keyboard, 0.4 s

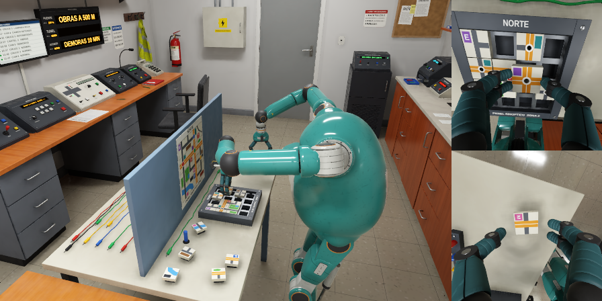R 193 843 1715, 1 100 0, 100 -1 5, 68, tips 0 -43 145, 12 42 146, -12 42 146. L -5 827 1319, 0 100 -2, 27 2 96, 44, tips 0 30 145, 12 -30 146, -12 -30 146. Base. Camera 910, -1 43 90, 100 1 0

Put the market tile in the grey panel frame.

R> a2 f23 s1 x12 thumb 0 8 0 index 0 -8 0 middle 0 -8 0 L> d3 f24 x15
